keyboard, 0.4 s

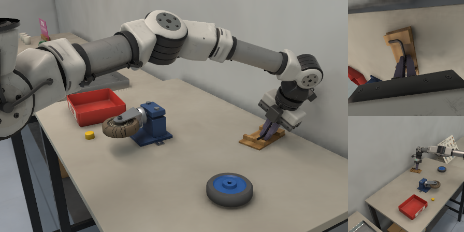R 241 450 918, -29 89 34, 61 45 -65, 6. Base. Camera 473, -1 39 92, 100 4 0

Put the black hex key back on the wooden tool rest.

> z15
